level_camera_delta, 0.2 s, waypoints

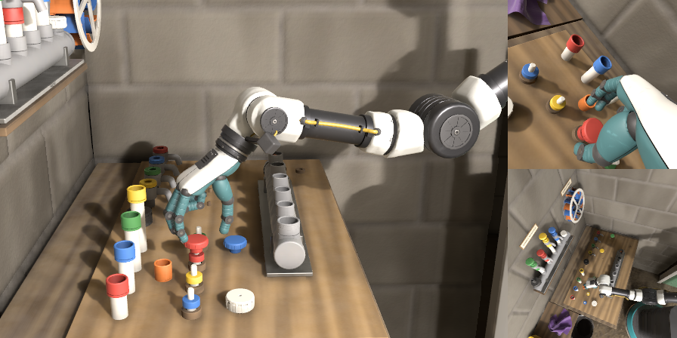R -87 455 989, 0 100 0, -94 0 -33, 57, tips 15 11 124, 24 83 125, 6 82 125, -10 40 66, -21 39 59. Base. Camera 552, 0 33 94, 100 0 0

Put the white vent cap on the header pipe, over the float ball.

R518503470500483500501t500500500i500500500m500500500r500500500l500500500 B500500500
